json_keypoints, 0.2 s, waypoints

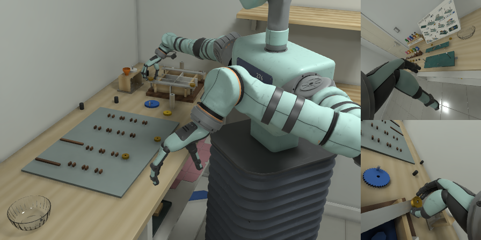R 124 -800 88, 5 4 -100, 99 -11 4, 31, tips 12 17 104, 20 61 105, 5 61 105. L 485 314 361, 0 0 -100, -100 0 0, 81, tips 13 10 103, 18 -89 104, 3 -90 105. Base. Camera 754 893 828, -37 -79 -48, -91 42 2
{"right": {"points": [118.6, -805.0, 207.6, 99.0, -797.1, 86.8, 149.7, -802.9, 89.0], "thumb": [12.3, 17.3, 104.3], "index": [20.3, 60.8, 105.3], "middle": [5.3, 61.0, 104.8]}, "left": {"points": [485.5, 313.7, 480.9, 435.0, 313.7, 361.0, 535.6, 313.8, 360.9], "thumb": [12.7, 10.3, 103.3], "index": [17.8, -89.0, 104.3], "middle": [3.4, -89.5, 105.3]}, "base": [0.0, 0.0, 0.000]}

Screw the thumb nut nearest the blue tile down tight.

{"right": {"points": [117.9, -804.5, 208.9, 97.7, -797.0, 88.2, 147.8, -802.8, 90.0], "thumb": [12.6, 17.2, 104.2], "index": [20.3, 60.3, 105.3], "middle": [5.3, 61.9, 104.9]}, "left": {"points": [484.1, 314.7, 481.4, 433.7, 314.5, 361.4, 534.3, 314.6, 361.4]}, "base": [-0.1, -0.1, 0.000]}
